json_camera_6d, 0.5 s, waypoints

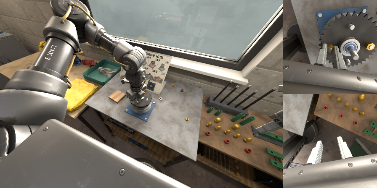R 477 132 358, 0 66 75, 98 -14 12, 39. L -26 48 593, 0 66 75, 71 -53 46, 16. Base. Head 22 49. Camera 607, 0 -66 -75
{"right": {"position": [0.477, 0.132, 0.358], "rotation": [-0.183, -0.741, 0.647, 0.983, -0.140, 0.118], "gripper": 0.039}, "left": {"position": [-0.026, 0.048, 0.593], "rotation": [-0.707, -0.533, 0.466, 0.708, -0.533, 0.464], "gripper": 0.016}, "base": [0.000, 0.000, 0.000], "head": [0.391, 0.852]}

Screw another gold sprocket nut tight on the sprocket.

{"right": {"position": [0.478, 0.133, 0.357], "rotation": [-0.185, -0.739, 0.648, 0.983, -0.142, 0.119], "gripper": 0.039}, "left": {"position": [-0.026, 0.048, 0.593], "rotation": [-0.586, -0.610, 0.533, 0.811, -0.442, 0.384], "gripper": 0.000}, "base": [0.000, 0.000, 0.000], "head": [0.390, 0.852]}
